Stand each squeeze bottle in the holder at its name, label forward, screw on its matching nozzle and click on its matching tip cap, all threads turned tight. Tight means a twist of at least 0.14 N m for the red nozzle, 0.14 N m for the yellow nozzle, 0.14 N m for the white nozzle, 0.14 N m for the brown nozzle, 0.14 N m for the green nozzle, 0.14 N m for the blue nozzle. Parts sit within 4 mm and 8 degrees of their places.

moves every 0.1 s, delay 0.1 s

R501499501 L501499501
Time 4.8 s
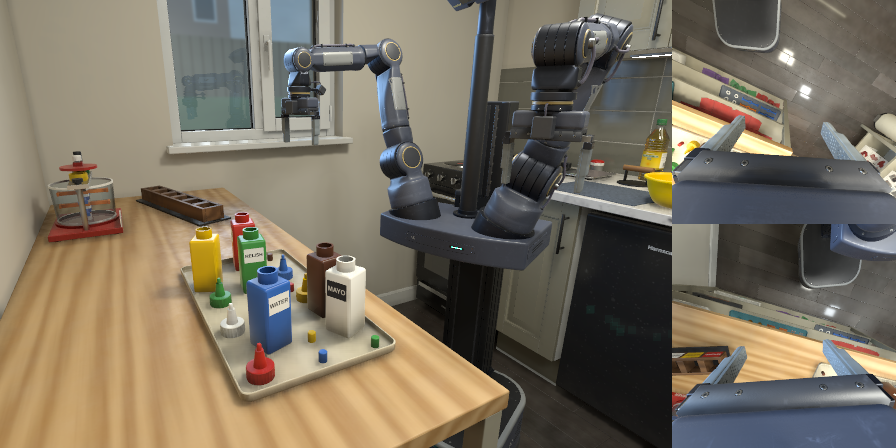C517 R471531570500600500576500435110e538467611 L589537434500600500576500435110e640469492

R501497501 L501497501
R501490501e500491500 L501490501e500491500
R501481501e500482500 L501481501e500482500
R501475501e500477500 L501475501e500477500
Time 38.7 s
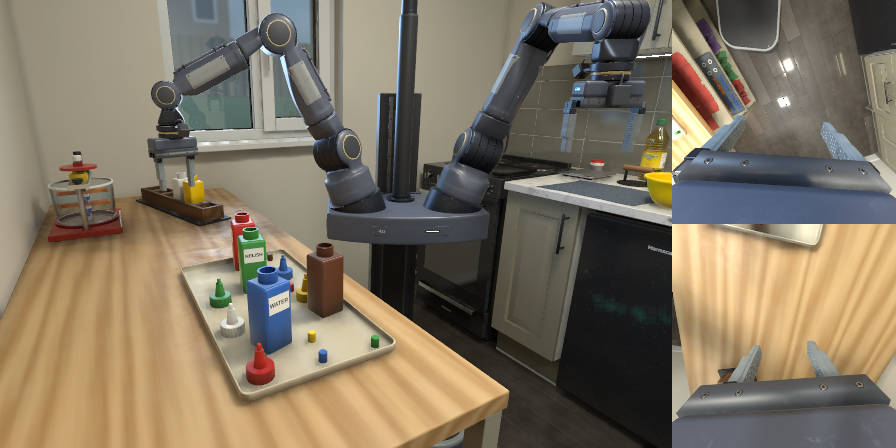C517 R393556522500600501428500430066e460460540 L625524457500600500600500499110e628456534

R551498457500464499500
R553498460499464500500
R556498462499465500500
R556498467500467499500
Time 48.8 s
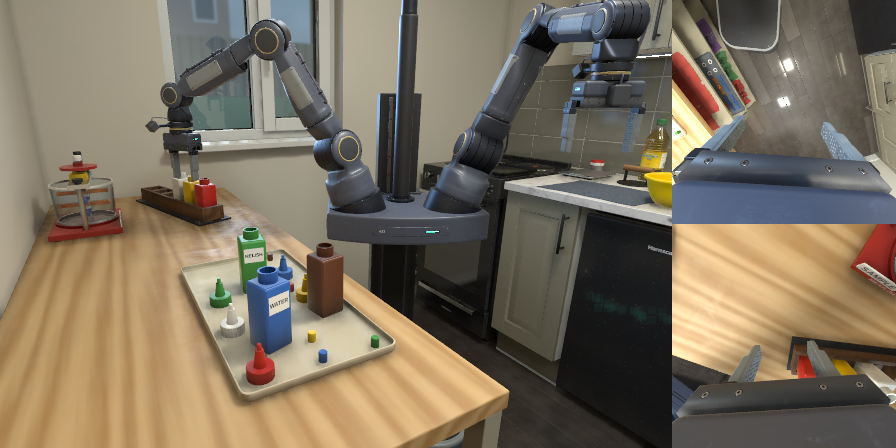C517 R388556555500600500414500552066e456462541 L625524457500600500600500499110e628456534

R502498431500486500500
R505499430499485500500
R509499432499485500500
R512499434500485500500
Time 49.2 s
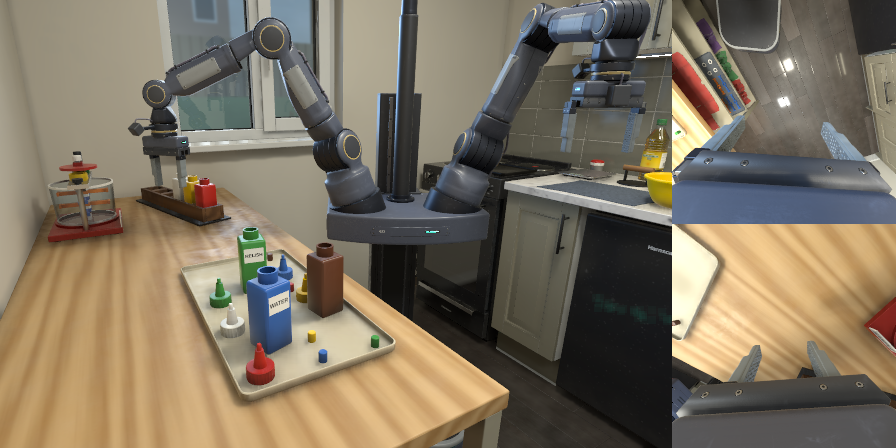C517 R388555522500600500405500530066e457463536 L625524457500600500600500499110e628456534

R516499433500485500500
R518499434499485500500
R522499435499484500500
R525499436500484500500
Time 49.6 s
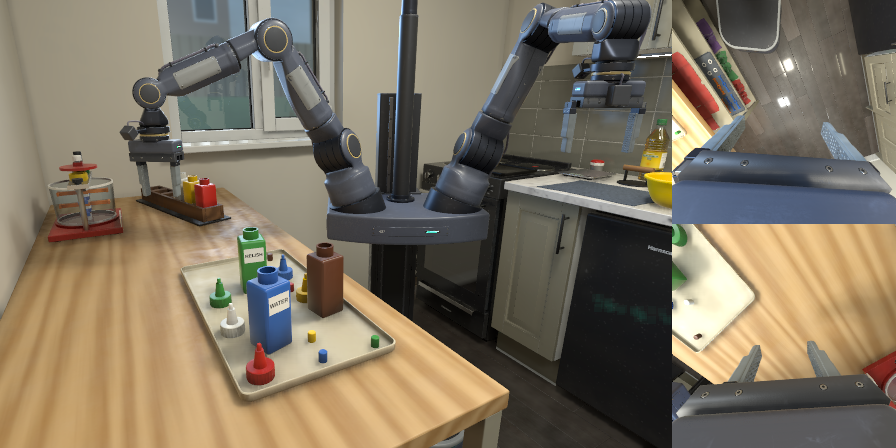C517 R394555494500600500400500509066e458465528 L625524457500600500600500499110e628456534

R529499438500484500500
R531499440499485500500
R535499441499485500500
R538498444499485500500
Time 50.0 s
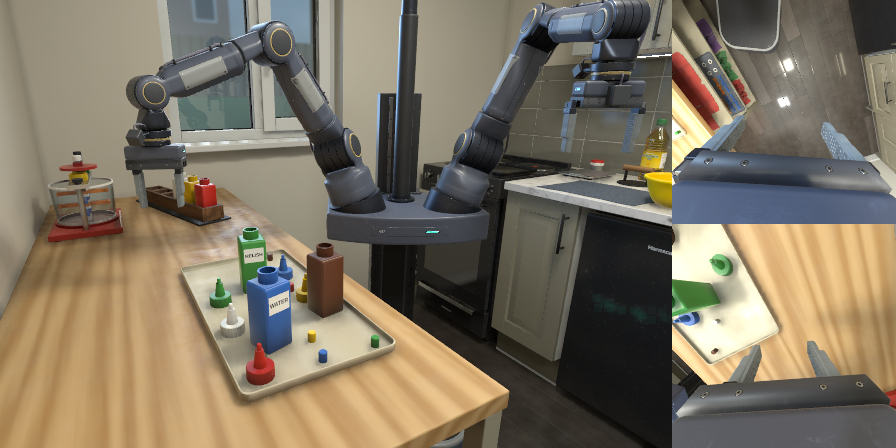C517 R405555468500600500401500486066e459468518 L625524457500600500600500499110e628456534

R542499445500484500500
R543499446500485500500
R546499447500485500500
R548499450499485500500
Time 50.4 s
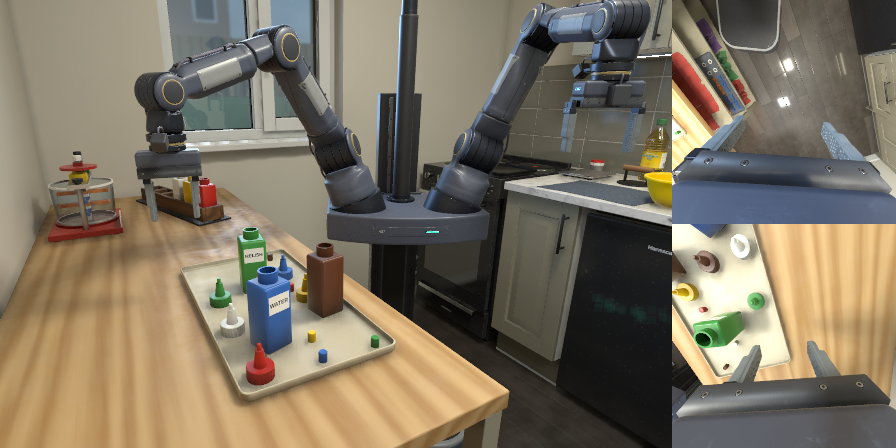C517 R421555444500600501406500465066e464472507 L625524457500600500600500499110e628456535

R550499454499485500500
R553499456500486500500
R554499458500486500500e517516475
R556499459499486500500
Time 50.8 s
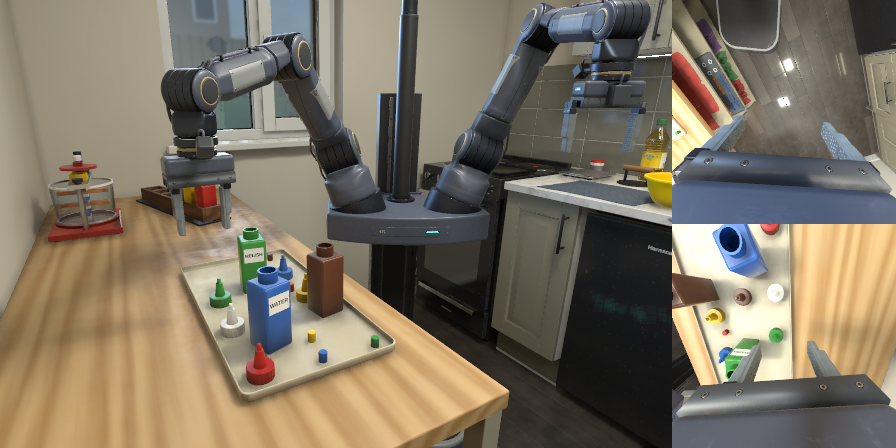C517 R442555425500600501415500447066e471477496 L626524457500600500600500499110e628456535

R553499462499487499500
R548500466500489500500
R539502472500491500500
R532504478500492500500
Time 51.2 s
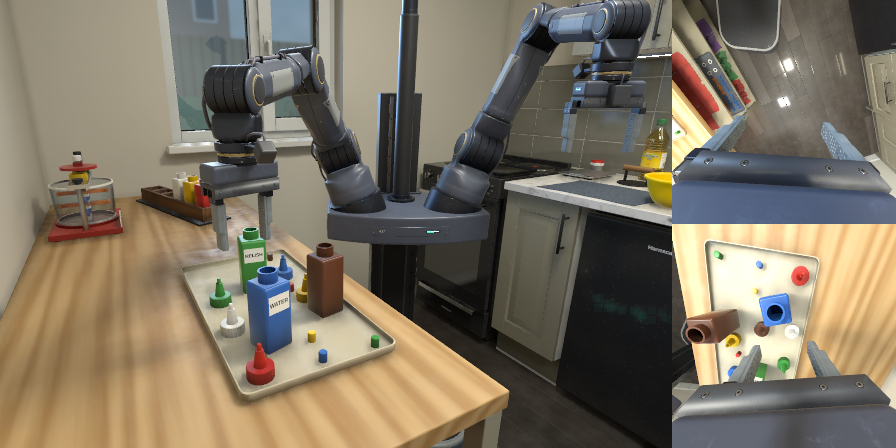C517 R462555409500600500426500433066e478485486 L626524457500600500600500499110e628456535

R519506487499495499500
R511507494499497499500
R503504498
R501501500
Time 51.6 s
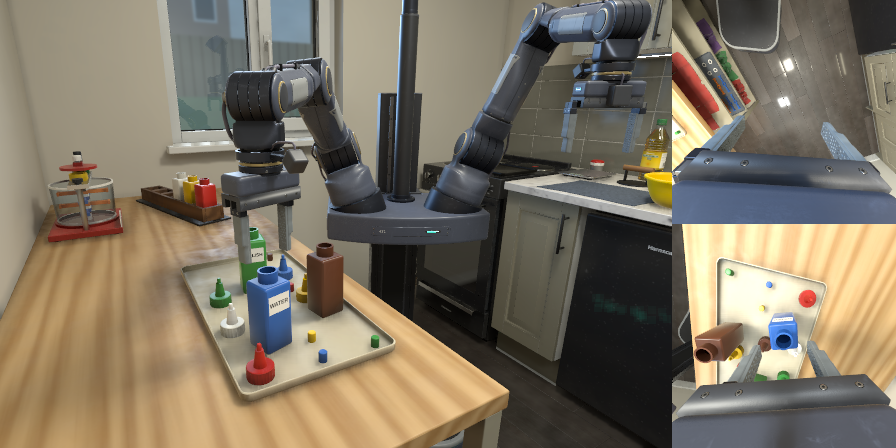C517 R470557403500600500431500428066e483491481 L626524457500600500600500499110e628456535

hold
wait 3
R499499502
hold
hold
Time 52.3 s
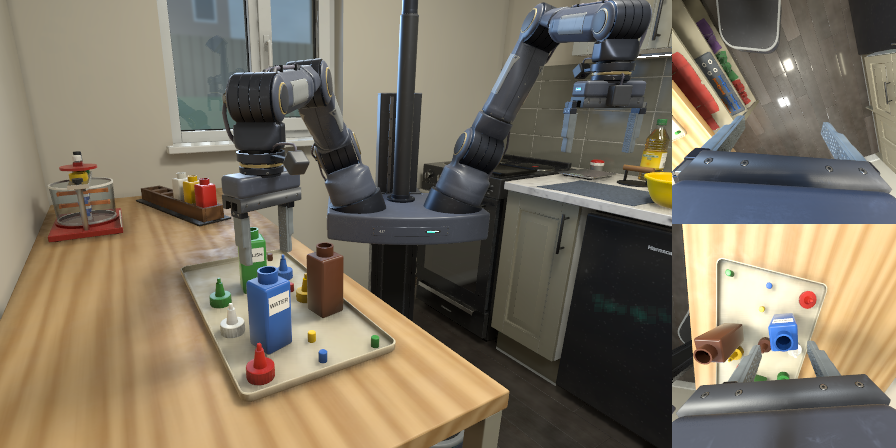C517 R470557403501600500431500428066e483491480 L626524457500600500600500499110e628456535

hold
R500505502
R500512502500501501500
R500523502
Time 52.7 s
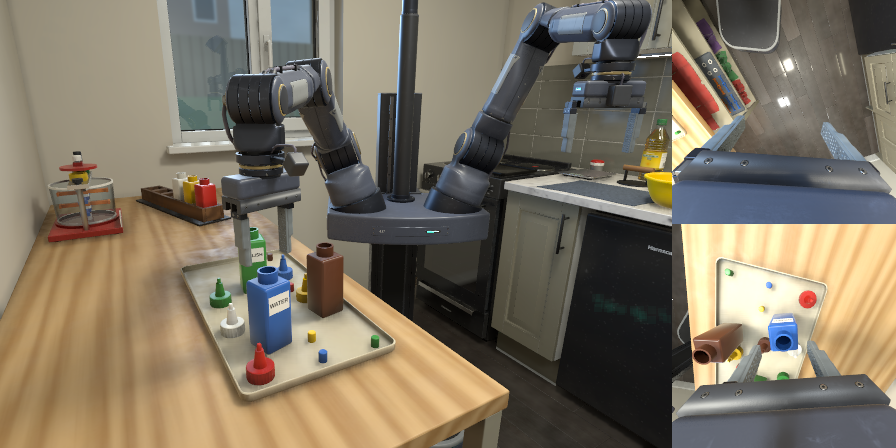C517 R469559403501600500431500428066e482491480 L626524457500600500600500499110e628456535

R501531501500501500500
R500534502
R500529502
R500520502
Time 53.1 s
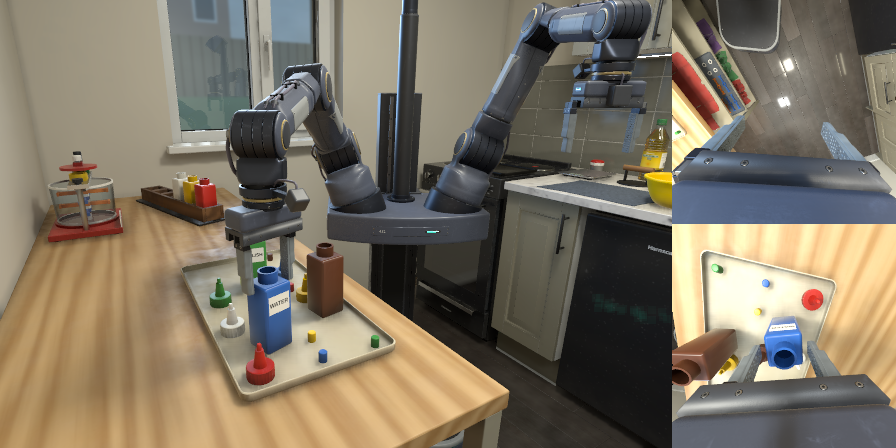C517 R470571403500600500430500429066e482494479 L626524457500600500600500499110e628456535

R500512501
R499505501
hold
R500499501
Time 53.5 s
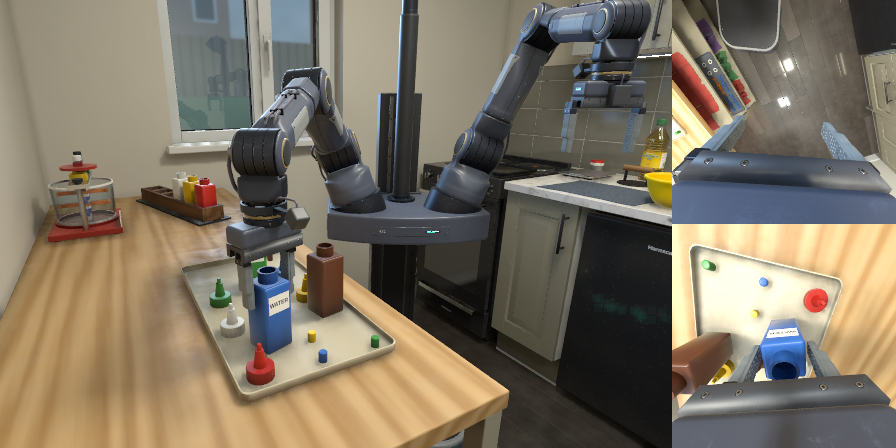C517 R470576403500600500430500429066e482496478 L626524457500600500600500499110e628456535

hold
hold
hold
R500499501500500500482
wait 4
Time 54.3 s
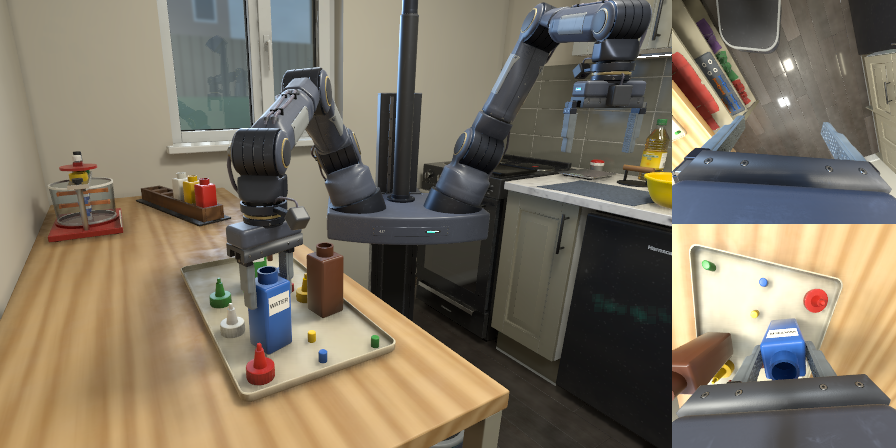C517 R470576403500600500430500429053e482496478 L626524457500600500600500499110e628456535

hold
hold
R500499501500500500495
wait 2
R500492502
R499484502
R495469505499499500500
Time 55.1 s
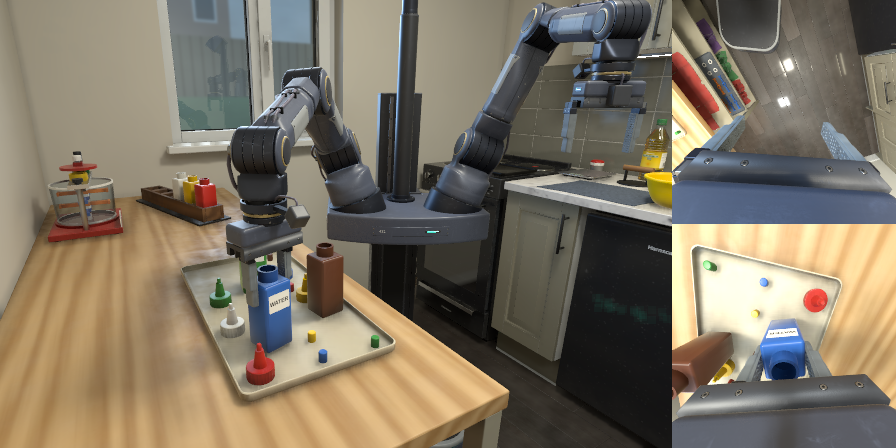C517 R470575403500600500430500429052e482496478 L626524457500600500600500499110e628456535

R489459511500497500500
R477459522500494500500
R465467533500491500500
R454477542500488500500
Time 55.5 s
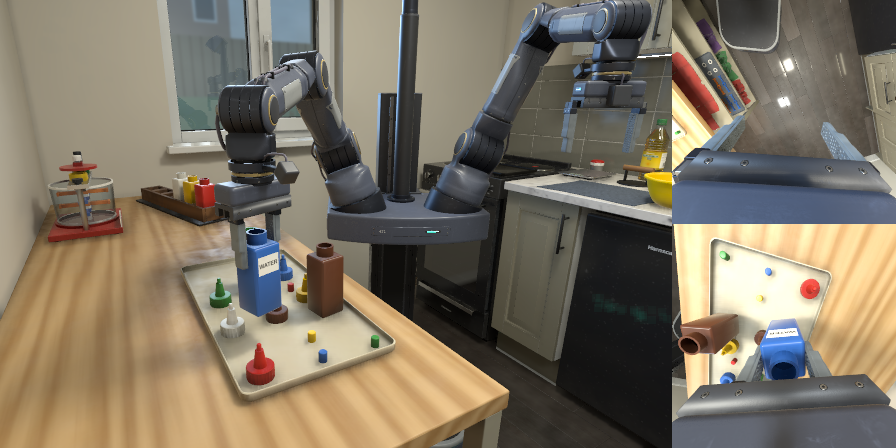C517 R465561407500600500433500426052e480488483 L626524457500600500600500499110e628456535

R450485546500487500500
R448489547501486500500
R450490547501486500500
R450491549500486500500
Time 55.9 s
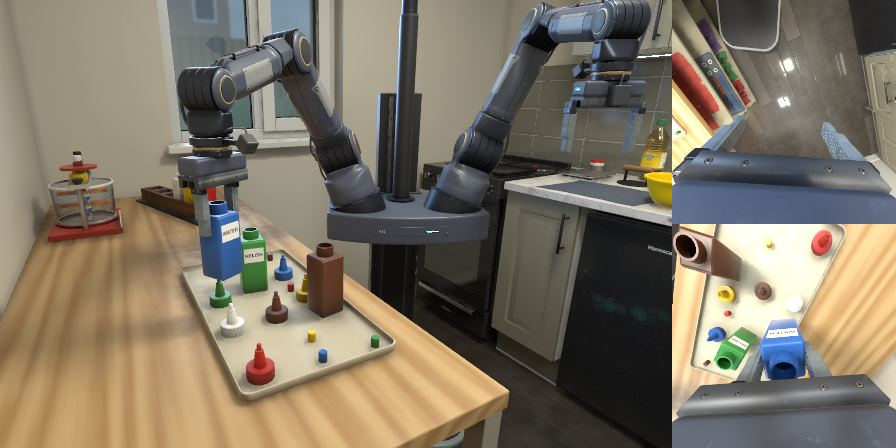C517 R443554428500600500449500414052e471476498 L626524457500600500600500499110e628456535

R451491551500485500500
R453491551500485500500
R454491553500485500500
R455491554500486501500
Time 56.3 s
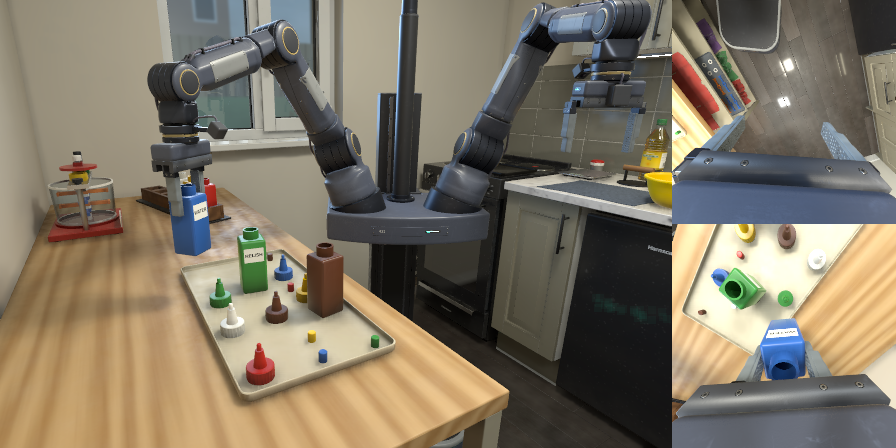C517 R424550449500600500468500405052e463469512 L625524457500600500600500499110e628456535

R458492554500486501500
R459492555501485500500
R460492556501485500500
R460492558500485500500
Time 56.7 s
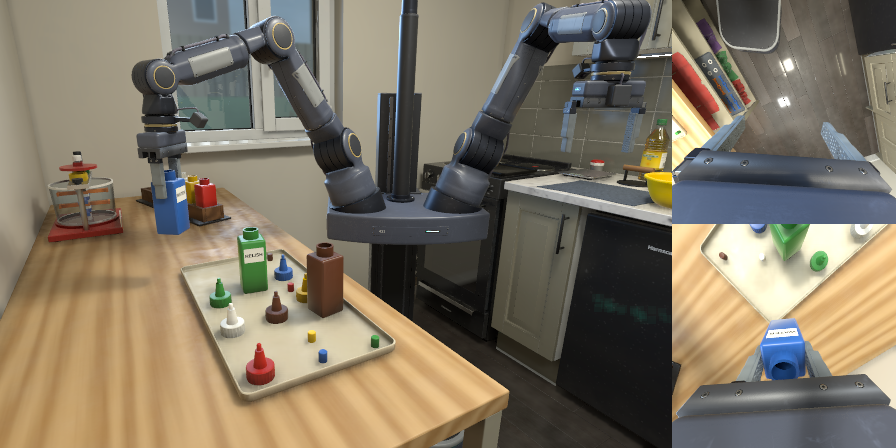C517 R407547471500600500489500401052e459465524 L625524457500600500600500499110e628456535

R462492559500485500500
R464492560500485500500
R466492561500485500500
R467492562500485500500
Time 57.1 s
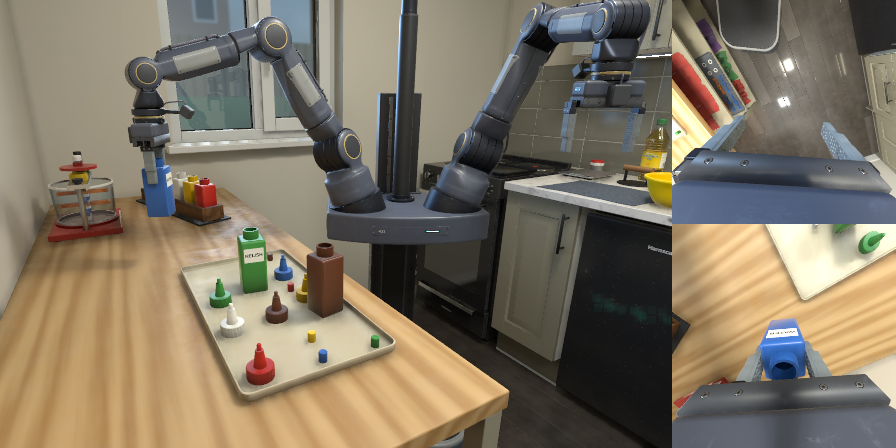C517 R393545492500600500507500400052e456464533 L625524457500600500600500499110e628456534

R468492563500485501500
R470492563501486501500
R471492563501486500500
R472492564500485500500
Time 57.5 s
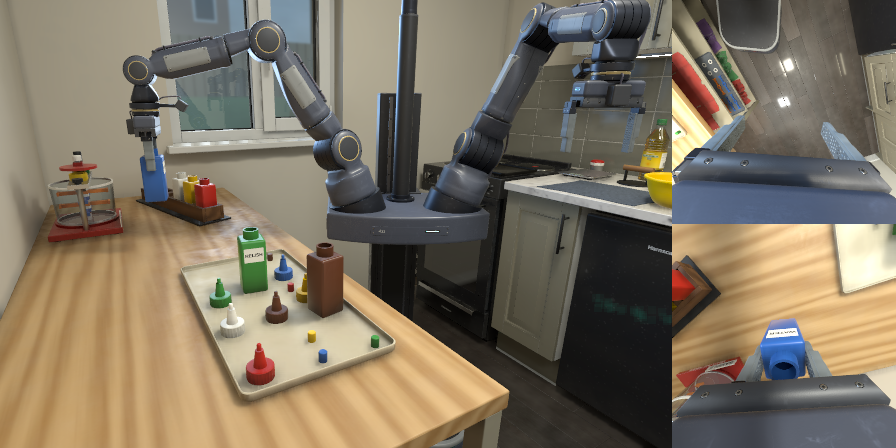C517 R379542521500600500529500404052e454464538 L625524457500600500600500499110e628456534

R474492564500485500500
R476492566500485501500
R478493566500486501500
R480493566500486500500
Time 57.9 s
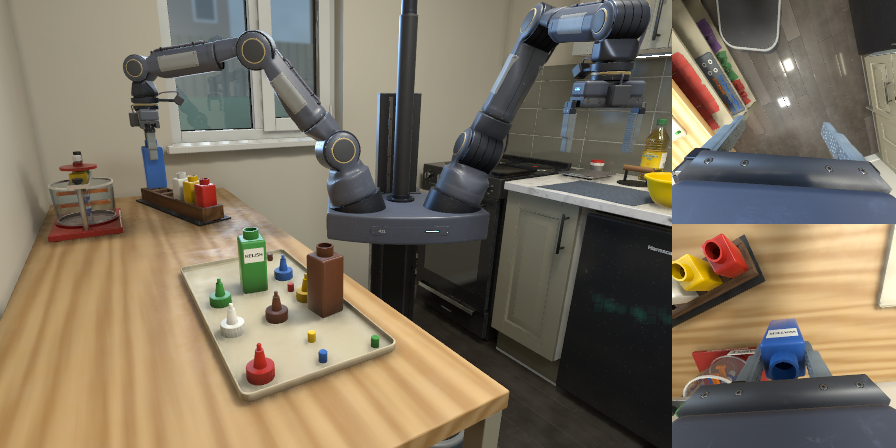C517 R369539548500600500549500413052e447469543 L625524457500600500600500499110e628456534

R481493567500486500500
R482493564500486500500
R484494558501488501500
R487497548501490501500
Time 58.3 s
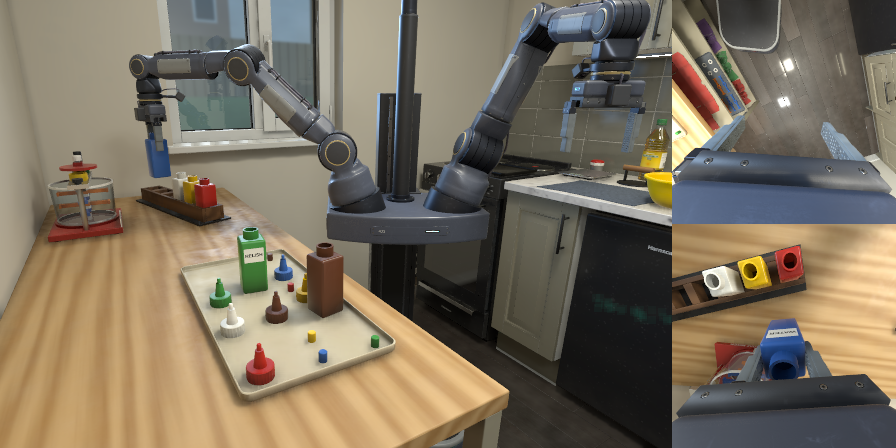C517 R361536574501600499565499424052e437477551 L625524457500600500600500499110e628456534

R490500537500492501500
R494504523500495500500
R498505513500497500500
R500503506
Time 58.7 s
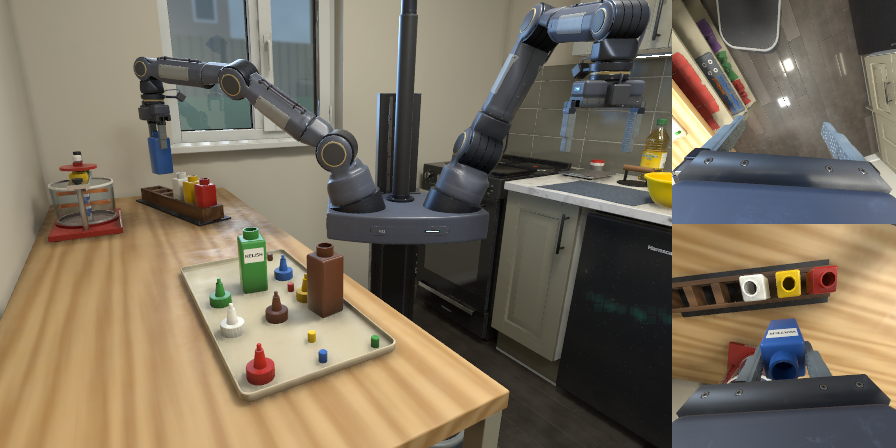C517 R357537587500600500572500430052e431486561 L625524457500600500600500499110e628456534

R501500502
hold
hold
hold
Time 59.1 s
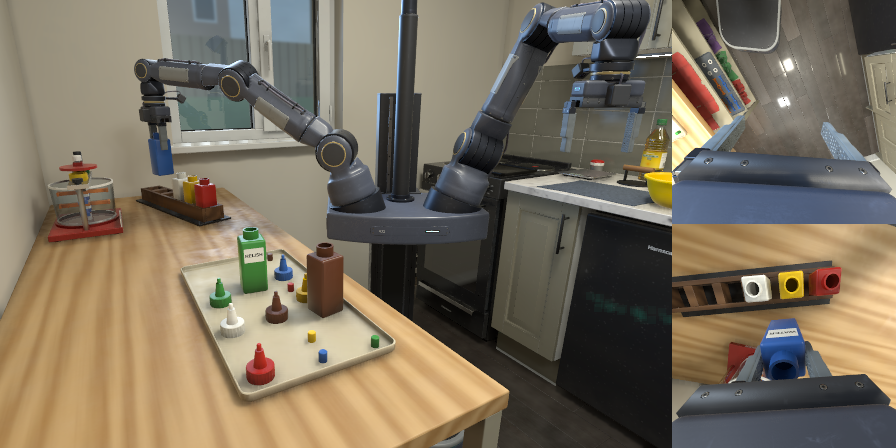C517 R357538588500600500572500431052e430487561 L625524457500600500600500499110e628456534

hold
hold
R502499500
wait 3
B498499500
B491495500
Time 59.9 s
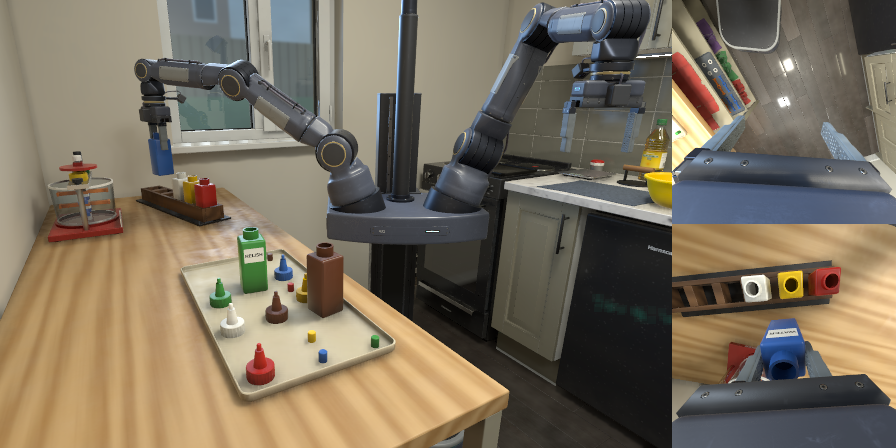C517 R357538588500600500572500431052e430486561 L625524457500600500600500499110e628456534

R501499501 B480489500
B469482500
B460477500
B452472500
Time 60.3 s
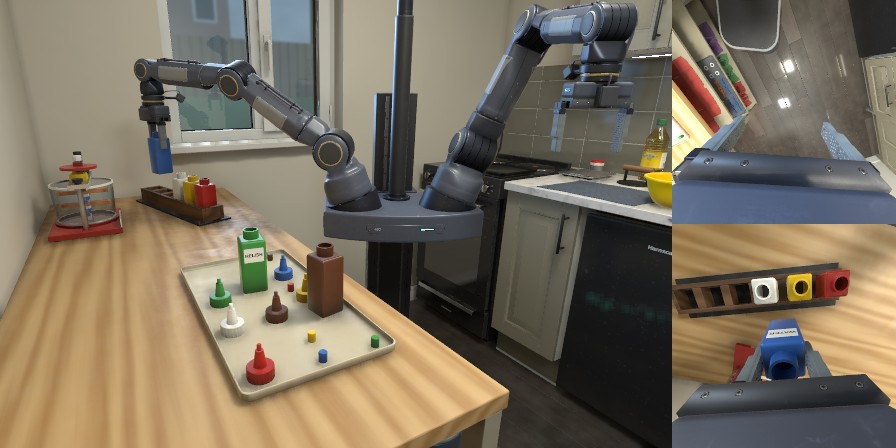C517 R354537595500600500572500431052e427486568 L622524463500600500600500499110e625456542

B446469500
B443467500
B440465500
B440465500
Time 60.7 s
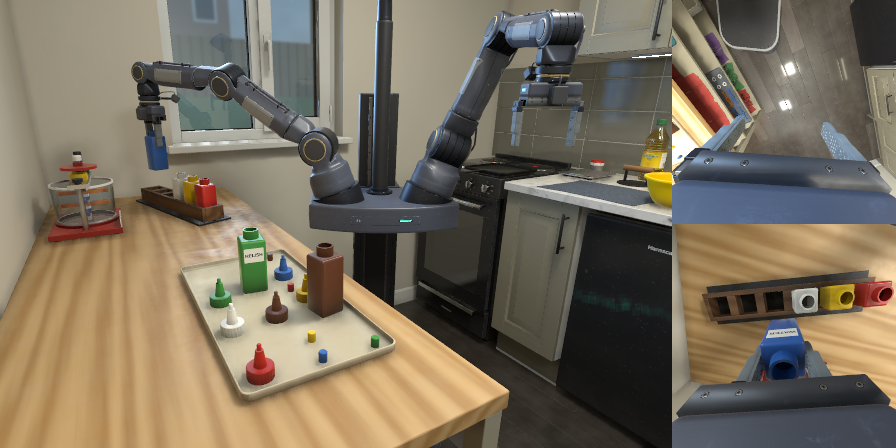C517 R342538616500600500572500431052e415486589 L610524485500600500600500498110e613456563

B442467500
B446469500
B454473500
B461477500
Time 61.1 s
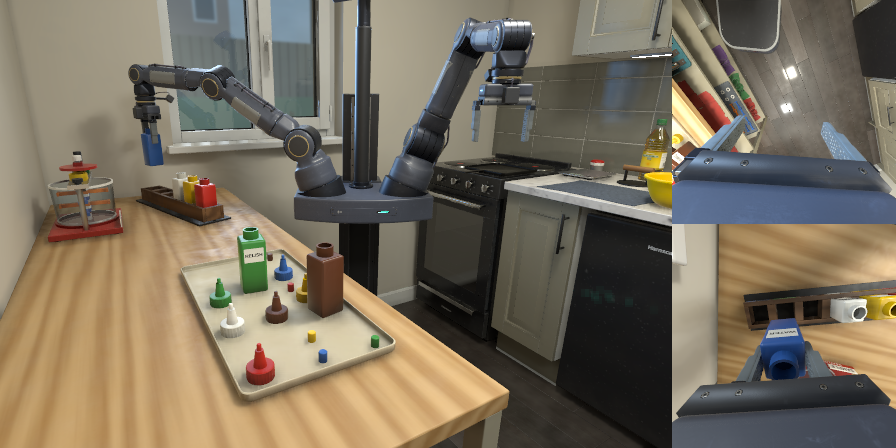C517 R328538641500600500572499431052e401486613 L596524510500600500600500499110e599456587

B470482500
B480489500
B490495500
hold
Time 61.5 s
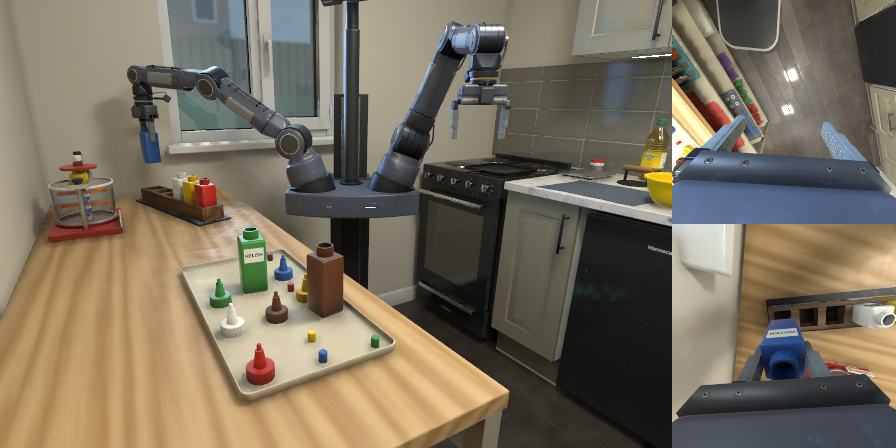C517 R321538654500600500572499431052e394486627 L588524523500600500600500499110e592456600

hold
hold
hold
hold
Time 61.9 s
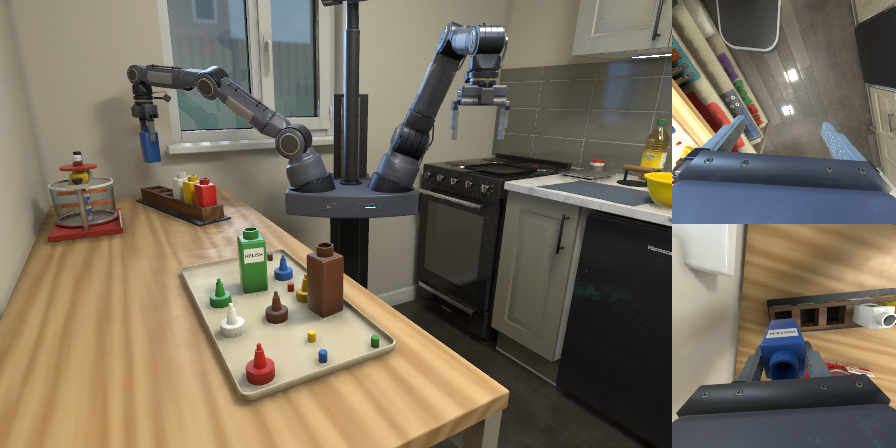C517 R321538654500600500572500431052e394486627 L589524523500600500600500499110e592456600

hold
hold
R501505500
R501514500
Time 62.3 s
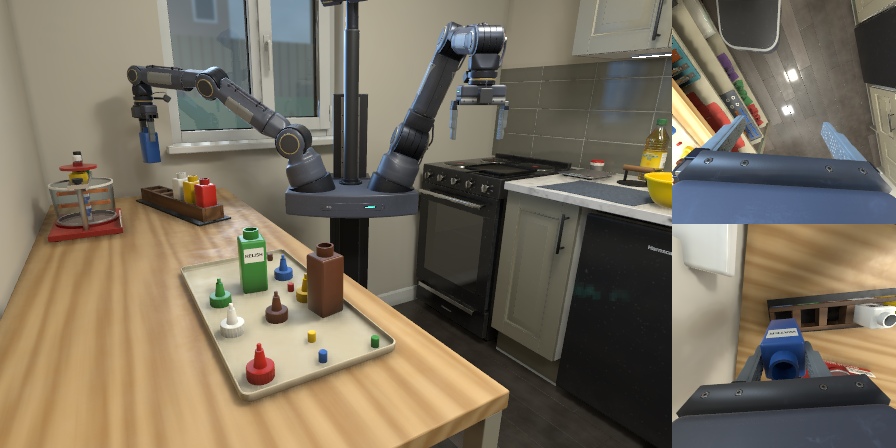C517 R321538654500600500572500431052e394486627 L589524523500600500600500499110e592456600

R501527499
R501536499
R501538499
R501533500
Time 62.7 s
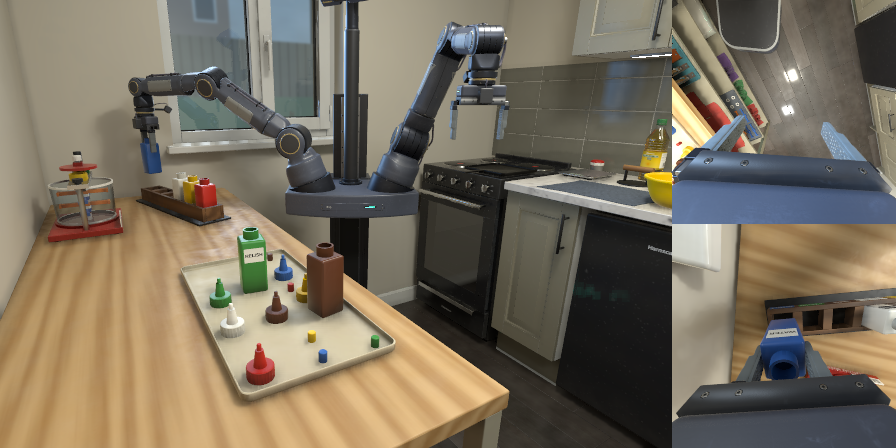C517 R321550653500600500572500431052e393486626 L589524523500600500600500499110e592456600

R502523501
R502514501
hold
R501501500
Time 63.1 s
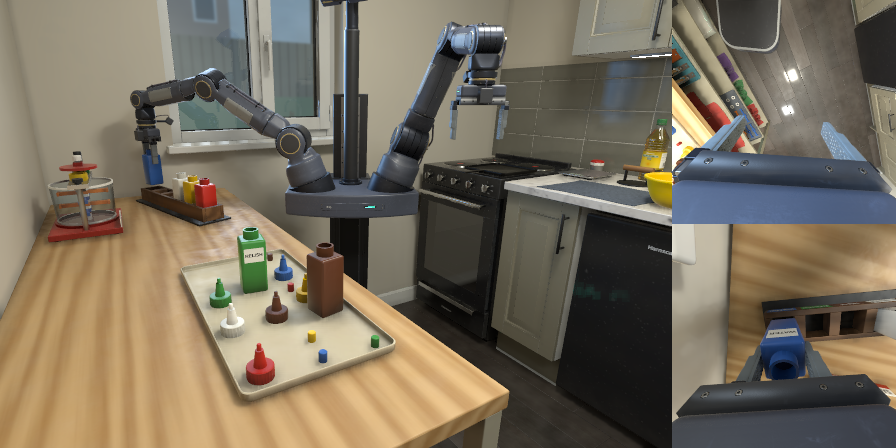C517 R321559654500600500572500431052e392488625 L589524523500600500600500499110e592456600

hold
hold
R500504501
R499509501
R499515501
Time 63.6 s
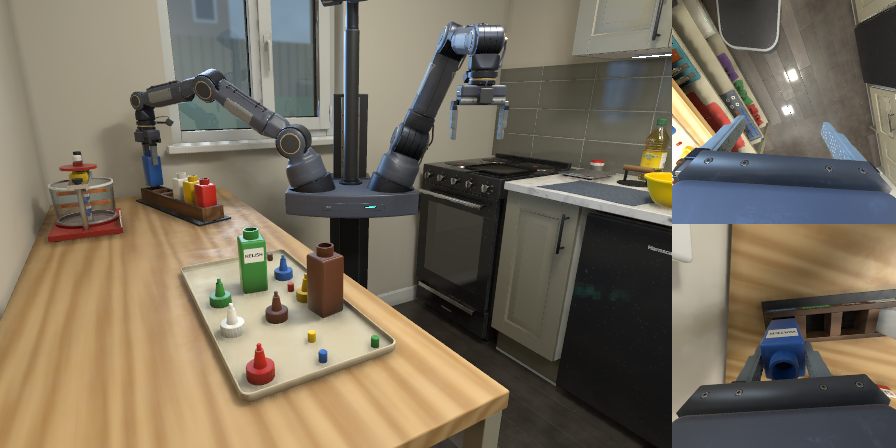C517 R320561654500600500572500431052e392488625 L589524523500600500600500499110e592456600

R500518501
R501523500
R502525500
R501521500
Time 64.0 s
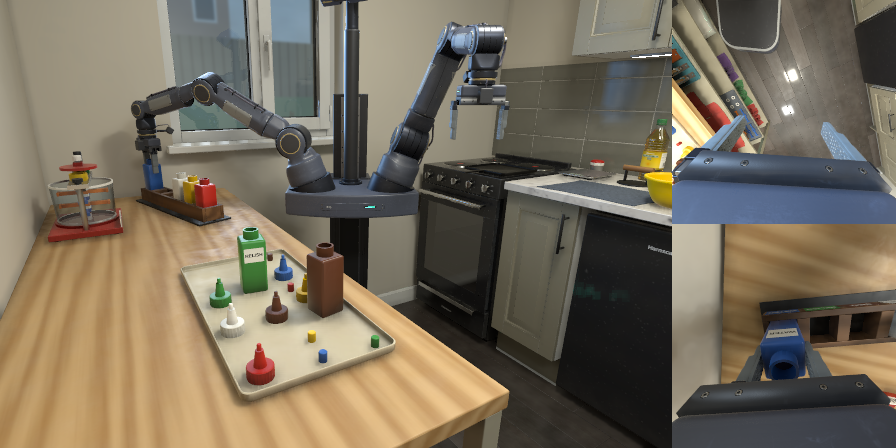C517 R320569654500600500572500431052e390491625 L589524523500600500600500499110e592456600

R501513501
hold
hold
hold
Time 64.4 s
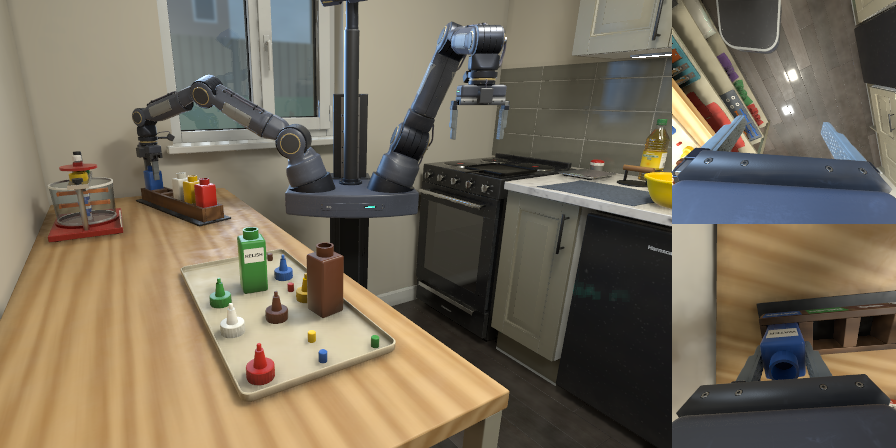C517 R320574654500600500572500431052e389493625 L589524523500600500600500499110e592456600

hold
R501499500500500500514
hold
hold
R501499501
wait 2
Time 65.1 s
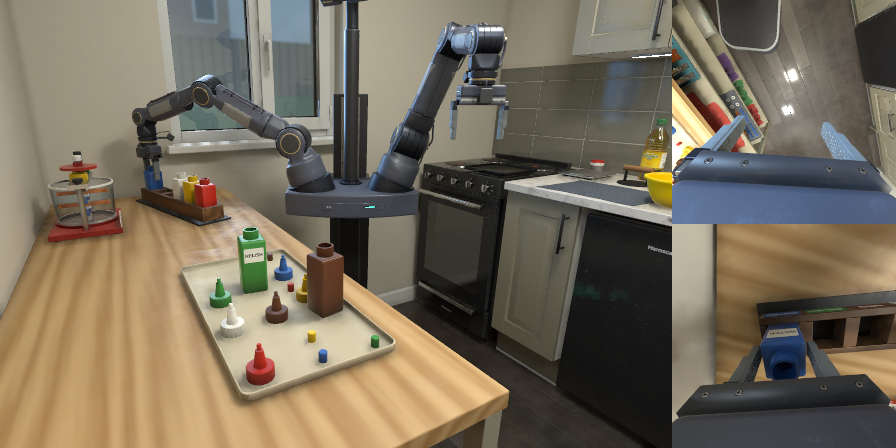C517 R320574654500600500572500431066e389493625 L589524523500600500600500499110e592456600

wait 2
R501492500
R501483500
R501468501
R502459500
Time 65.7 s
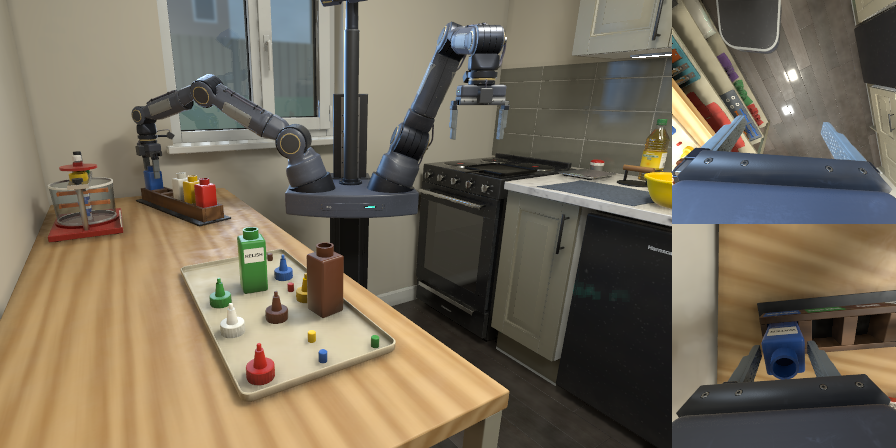C517 R320573654500600500572500431066e390492625 L588524523500600500600500499110e592456600

R504460493500499501500
R507470483500497500500
R512483466500495500500
R516492451500493500500
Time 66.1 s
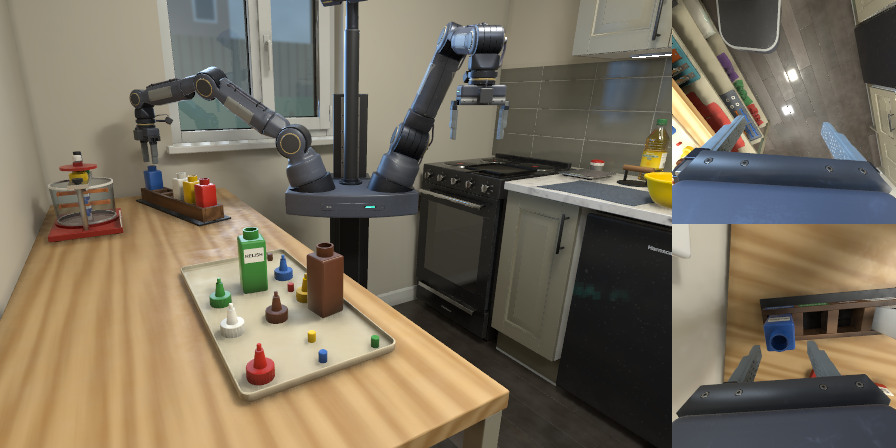C517 R321558652499600500573500432066e394486623 L589524523500600500600500499110e592456600

R520497439500492500500
R522498434499491501500
R523498432498491501500
R523497433498491501500
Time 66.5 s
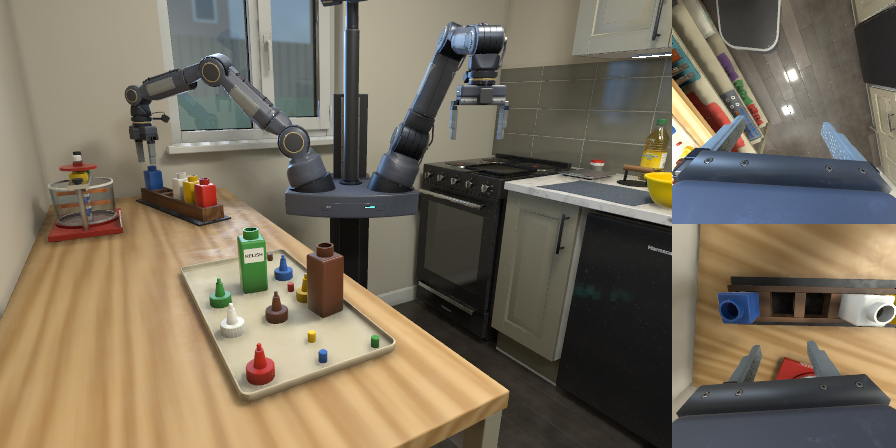C517 R328555627499600500580501441066e402475613 L589524523500600500600500499110e592456600

R524498433498491501500
R526498435497491501500
R528498435497491501500
R530498436497491501500
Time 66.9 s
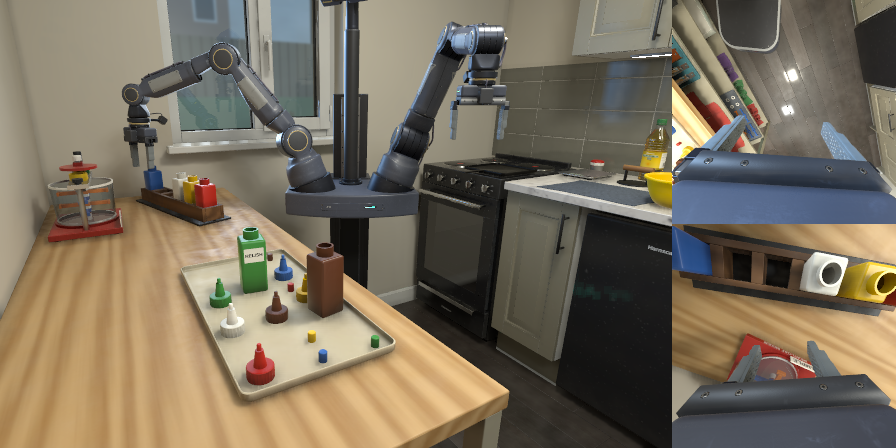C517 R337555599498600497587501452066e411468608 L589524523500600500600500499110e592456600

R532499437496490501500
R533499438495490501500
R534499438495490502500
R536499437495491501500
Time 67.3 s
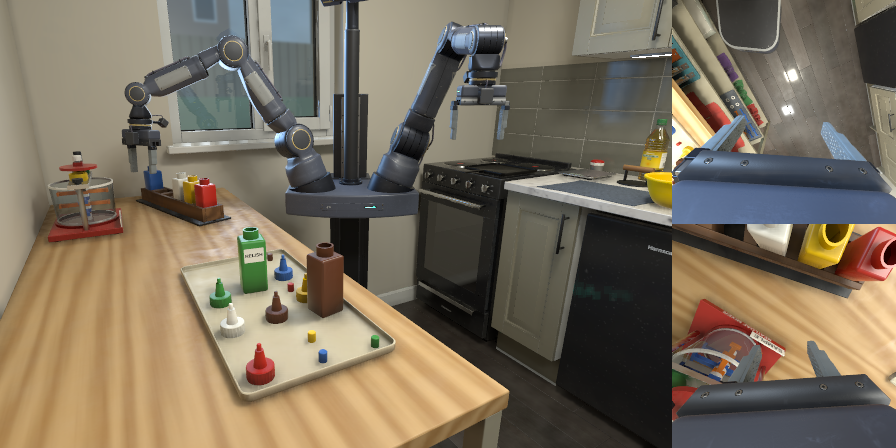C517 R349555572496600491593500464066e417464605 L589524523500600500600500499110e592456600

R537499440496491501500
R539499439495490501500
R541499441495490501500
R543498442495491501500
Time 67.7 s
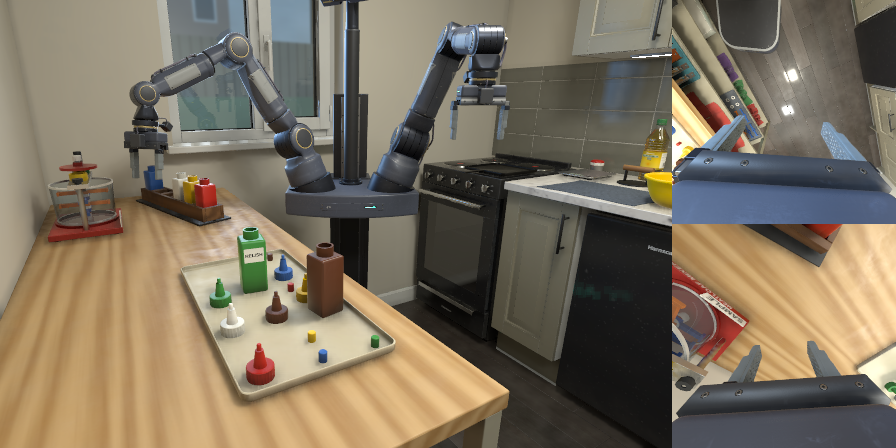C517 R363555546496599485597500477066e420463601 L589524523500600500600500499110e592456600

R545498443495491500500
R546499445495490500500
R547499446495490500500
R548499447496491500500
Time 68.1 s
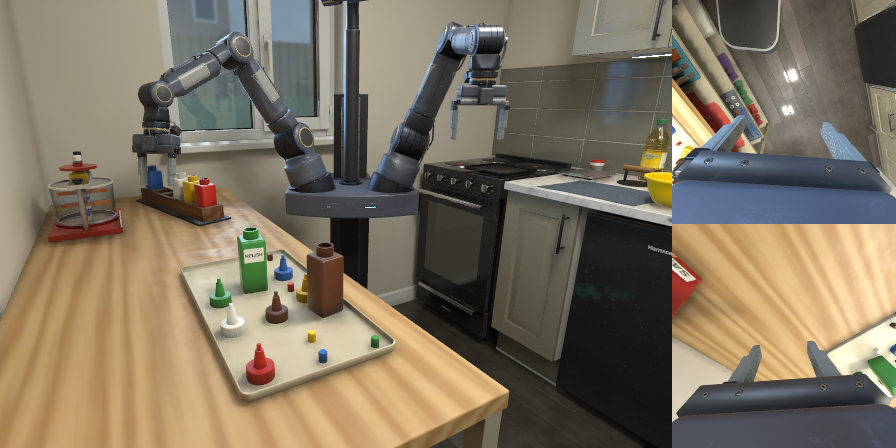C517 R381554522498598478600500490066e421464595 L589524523500600500600500499110e592456601

R550498446496490500500
R550499448496490500500
R550499451496491500500
R554499451497491500500
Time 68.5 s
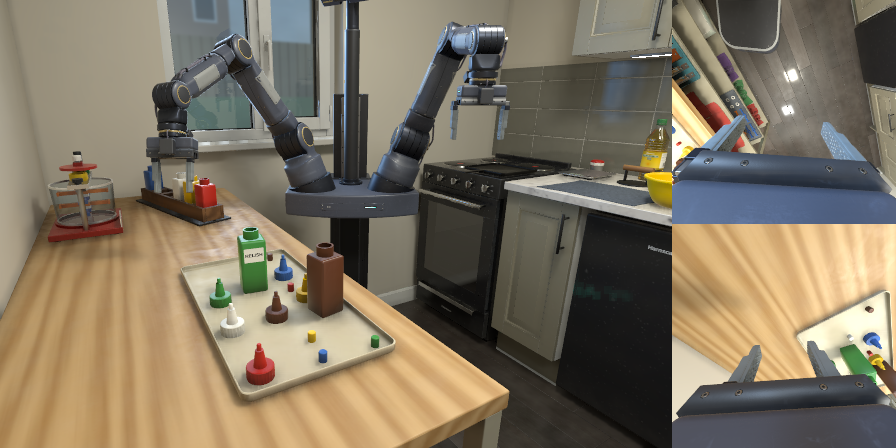C517 R400554499501596473600500504066e423468584 L589524523500600500600500499110e592456601

R554498455498491500500
R555498456498491499500
R558499456498490499500
R557499458499491500500
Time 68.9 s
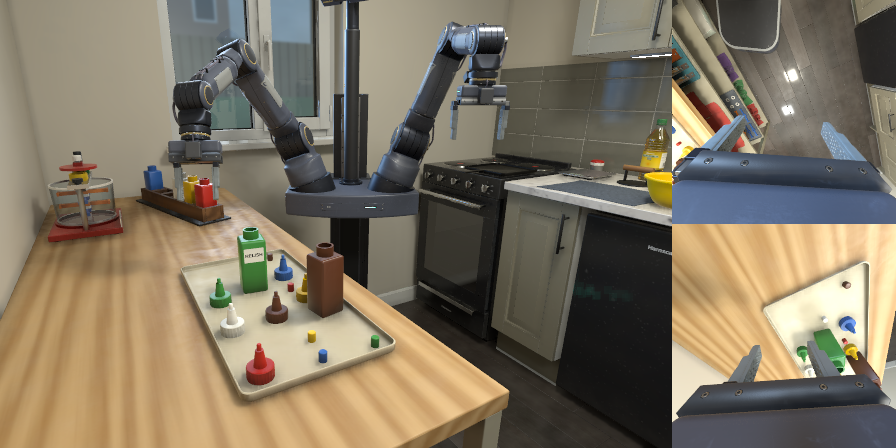C517 R422554479505595471599500517066e428473570 L589524523500600500600500499110e592456601

R555499460499491500500
R549499464499492500500
R540501471499493500500
R532503477500495500500
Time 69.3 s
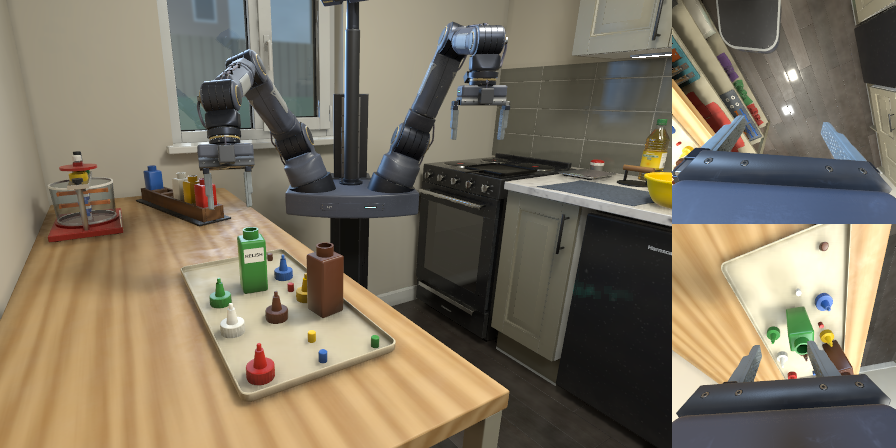C517 R444554462509595471596500529066e437482556 L589524523500600500600500499110e592456601

R520506486500497500500
R510507494
R502505500
hold
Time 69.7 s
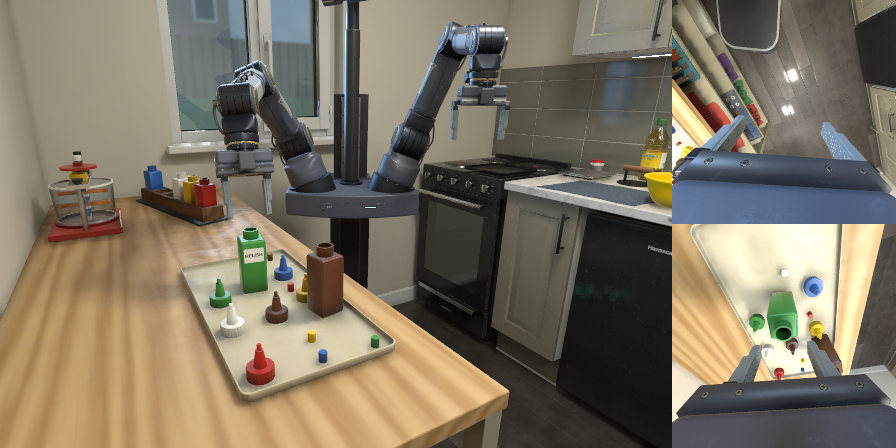C517 R453556454510595471594500534066e443488549 L589524523500600500600500499110e592456601

R499500501
hold
R500500501
R500504501
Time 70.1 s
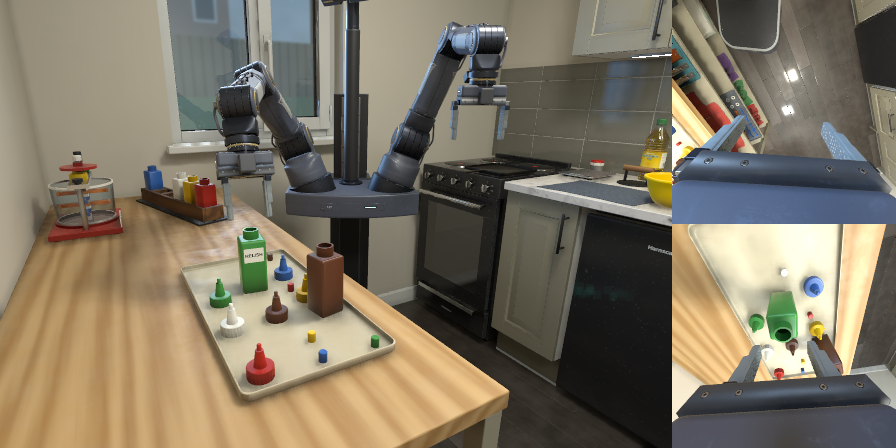C517 R454557454510595471594500534066e443489549 L589524523500600500600500499110e592456601

R499511501
R499523501
R499532502500499500500
R500534502
